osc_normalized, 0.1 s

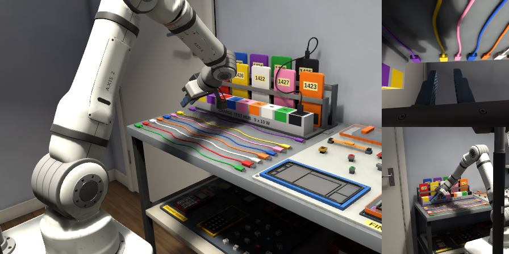R 582 227 834, 6 79 -61, -100 5 -4, 24. Base. Camera -181 -621 1152, 63 70 -34, 72 -69 -7

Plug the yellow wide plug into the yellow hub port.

[0.010, 0.007, -0.015, 0.016, 0.011, -0.007, 0.56, 0.000, 0.000, 0.000]
